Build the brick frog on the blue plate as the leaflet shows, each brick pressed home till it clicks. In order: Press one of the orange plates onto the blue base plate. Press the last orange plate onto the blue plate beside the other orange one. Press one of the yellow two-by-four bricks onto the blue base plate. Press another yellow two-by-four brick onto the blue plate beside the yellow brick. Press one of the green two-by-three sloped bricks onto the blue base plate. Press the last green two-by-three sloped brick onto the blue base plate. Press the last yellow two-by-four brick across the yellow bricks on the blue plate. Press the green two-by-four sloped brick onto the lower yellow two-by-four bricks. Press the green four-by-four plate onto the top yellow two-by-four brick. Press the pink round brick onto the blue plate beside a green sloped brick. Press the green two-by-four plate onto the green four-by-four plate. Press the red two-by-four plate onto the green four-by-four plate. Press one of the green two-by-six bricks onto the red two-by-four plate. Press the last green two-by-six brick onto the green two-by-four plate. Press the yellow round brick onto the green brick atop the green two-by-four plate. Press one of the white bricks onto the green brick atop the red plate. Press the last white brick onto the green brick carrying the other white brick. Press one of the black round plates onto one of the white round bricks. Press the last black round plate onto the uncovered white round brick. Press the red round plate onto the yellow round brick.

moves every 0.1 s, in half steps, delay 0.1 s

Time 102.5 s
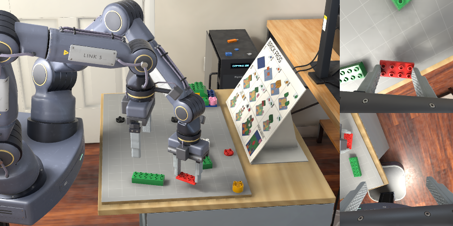C529 R486690547500600500483500401110e412612529 L517745592500600500586500449057e469634627

L504484627500524500500
L504488627500524500500
L504488629502524499500
L504488629502524499500
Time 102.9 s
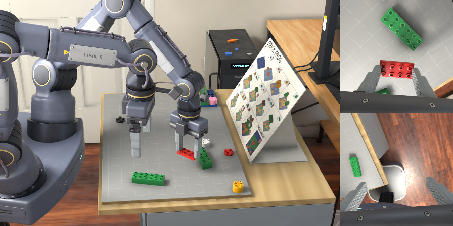C529 R486690547500600500483500401110e412612529 L518740617500600500576499435057e467628645

L504488627500524500500
L504488627501526502500
L504488627501526502500
L503488625502524499500
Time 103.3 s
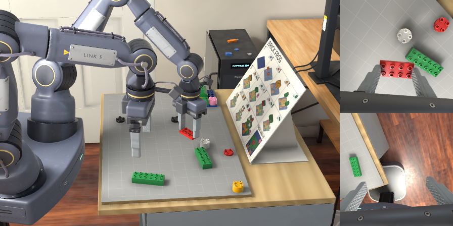C529 R486690547500600500483500401110e412612529 L519738644500600500563500423057e464625661

L504488629502524499500
L503488631500526500500
L504488629500526500500
L503488625500526500500
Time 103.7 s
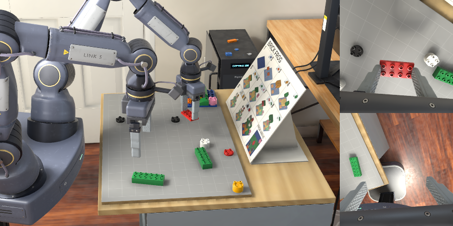C529 R486690547500600500483500401110e412612529 L520735670500600500549500413057e461626674

L503490625502524499500
L504490627502524499500
L503490625500526500500e498526553
L504492627500526500500
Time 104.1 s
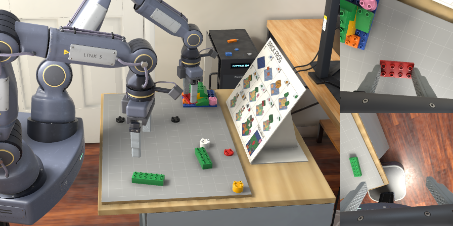C529 R486689548500600500483500401110e412612529 L521734696500600500532500405057e459629684

L504496620502524499500
L504498614502524499500
L502506594499522498500
L500516567499518498500
